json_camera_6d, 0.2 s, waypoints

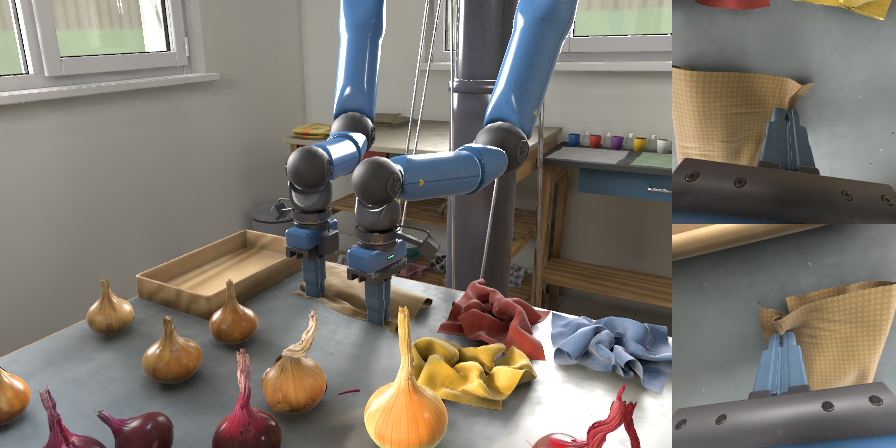R -38 117 1058, 3 95 31, 56 -27 78, 2. L 68 148 952, 3 95 31, -65 25 -71, 2. Base. Camera 452, -3 -95 -31
{"right": {"position": [-0.038, 0.117, 1.058], "rotation": [-0.827, -0.144, 0.544, 0.562, -0.271, 0.782], "gripper": 0.002}, "left": {"position": [0.068, 0.148, 0.952], "rotation": [0.757, 0.178, -0.628, -0.652, 0.252, -0.715], "gripper": 0.002}, "base": [0.000, 0.000, 0.000]}

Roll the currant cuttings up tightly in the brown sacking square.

{"right": {"position": [-0.037, 0.113, 1.057], "rotation": [-0.822, -0.147, 0.551, 0.569, -0.270, 0.777], "gripper": 0.003}, "left": {"position": [0.070, 0.142, 0.953], "rotation": [0.763, 0.176, -0.622, -0.646, 0.254, -0.720], "gripper": 0.004}, "base": [0.000, 0.000, 0.000]}
